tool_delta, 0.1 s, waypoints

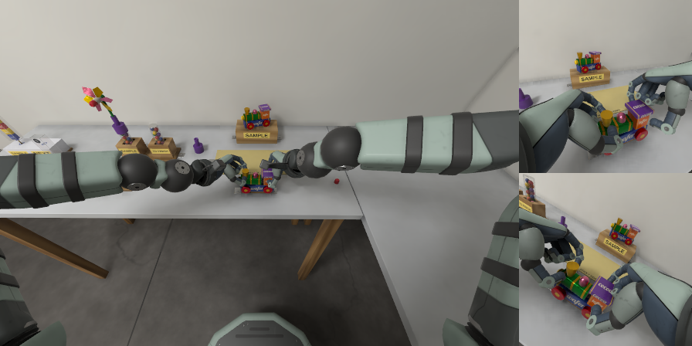R 24 405 367, -41 91 1, 0 -1 100, 29, tips 13 11 91, 13 69 91, 5 36 58, -8 35 51. L -35 403 368, 76 65 0, 1 0 -100, 16, tips 15 -19 90, 14 -58 91, 6 -37 55, -8 -35 49. Base. Head 0 47. Camera 473, 0 73 68, 100 0 0

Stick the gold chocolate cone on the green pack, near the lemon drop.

R503500490500500500499t500500500i500500500m500500507r500499504 L506500491500500500499t500501500i500500500m500500505r500501505 B499499500 E496500
